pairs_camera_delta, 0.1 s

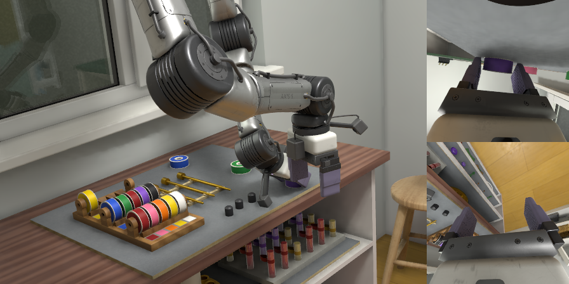R 196 76 1252, 10 95 31, 44 24 -87, 94. L 198 84 1591, 59 39 71, -71 -16 68, 60. Camera 628, -10 -95 -31

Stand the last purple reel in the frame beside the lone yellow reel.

L: position x=+0 y=+0 z=+0 rotation rx=-0.1 ry=+0.0 rz=+0.0 grip=-12
